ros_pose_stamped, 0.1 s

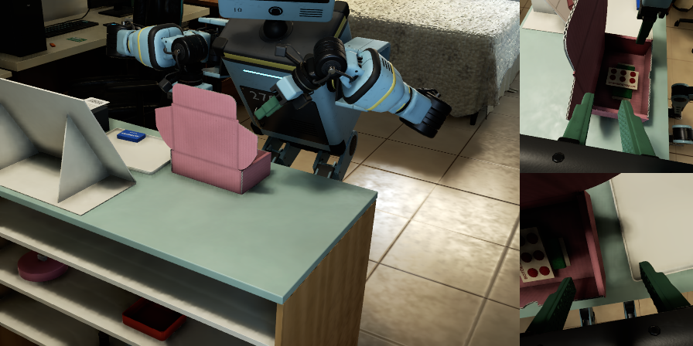R 484 -69 96, 1 -1 -100, 4 -100 1, 76. L 537 186 209, 10 -69 -71, -99 0 -14, 30. Base. Camera 1739 851 726, -78 -44 -44, -50 86 3
right_pose: {position: {x: 0.4841, y: -0.0685, z: 0.0963}, orientation: {x: 1.000, y: 0.022, z: 0.004, w: 0.004}}
right_gripper: {position: 0.0760}
left_pose: {position: {x: 0.5367, y: 0.1861, z: 0.2091}, orientation: {x: 0.635, y: -0.674, z: 0.308, w: 0.219}}
left_gripper: {position: 0.0300}
base: {forward: 0.0000, left: 0.0000, turn_left: 0.000}

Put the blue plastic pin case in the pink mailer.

right_pose: {position: {x: 0.4732, y: -0.1215, z: 0.0954}, orientation: {x: 1.000, y: 0.029, z: 0.002, w: 0.004}}
left_pose: {position: {x: 0.5366, y: 0.1862, z: 0.2091}, orientation: {x: 0.635, y: -0.674, z: 0.308, w: 0.219}}
base: {forward: 0.0000, left: 0.0001, turn_left: 0.000}
